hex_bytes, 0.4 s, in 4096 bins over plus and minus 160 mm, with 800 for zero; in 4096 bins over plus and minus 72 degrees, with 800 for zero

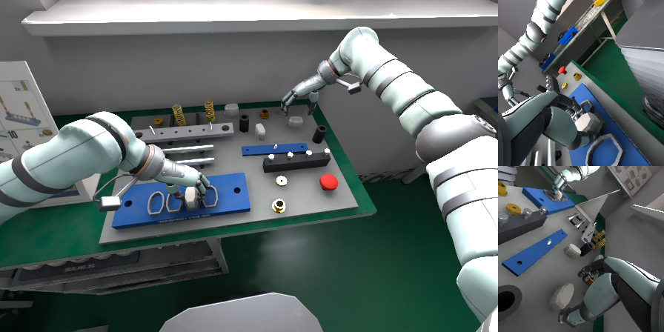R 165 387 479, 0 100 0, -100 0 -1, 62, tips 13 2 104, 20 76 105, 5 77 105. L -113 401 196, 0 100 -2, -98 -1 -18, 21, tips 13 -21 104, 20 -55 105, 5 -55 105. Base. Head -9 41. Camera 455, 3 82 57, 100 -4 0

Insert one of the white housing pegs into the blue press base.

80D81094C8098037DB7288028388007FF7B98007FF7C48007FE801793800800800ABC7FD88480480B7AB8128017BA812800800800800800
